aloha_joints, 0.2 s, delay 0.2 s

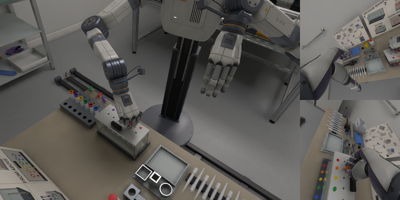R joints 61 27 -67 82 66 -56 -7, 628 -49 954, 4 -1 -100, 59 81 1, 5, tips 15 35 124, 23 55 125, 6 54 125, -10 43 56, -22 42 51. L joints 87 43 -61 109 63 -98 57, 565 174 1222, 0 0 -100, -100 0 0, 96, tips 15 12 123, 21 -106 124, 4 -106 125, -13 -107 122, -28 -104 102. Torso joints 780. Camera 1085 157 1593, -68 -20 -71, -37 92 9
[1.510, 0.756, -1.065, 1.907, 1.096, -1.706, 0.989, 1.00, 0.015, 0.012, 0.123, 0.021, -0.106, 0.124, 0.004, -0.106, 0.125, -0.013, -0.107, 0.122, -0.028, -0.104, 0.102, 1.059, 0.480, -1.170, 1.424, 1.150, -0.980, -0.130, 0.05, 0.015, 0.035, 0.124, 0.023, 0.055, 0.125, 0.006, 0.054, 0.125, -0.010, 0.043, 0.056, -0.022, 0.042, 0.051, 0.780]

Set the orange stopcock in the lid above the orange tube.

[1.510, 0.756, -1.064, 1.908, 1.096, -1.706, 0.990, 1.00, 0.015, 0.012, 0.123, 0.021, -0.106, 0.124, 0.004, -0.106, 0.125, -0.013, -0.107, 0.122, -0.028, -0.104, 0.102, 1.063, 0.488, -1.167, 1.442, 1.150, -0.989, -0.120, 0.12, 0.015, 0.031, 0.124, 0.024, 0.060, 0.125, 0.006, 0.058, 0.125, -0.011, 0.043, 0.056, -0.021, 0.041, 0.051, 0.781]
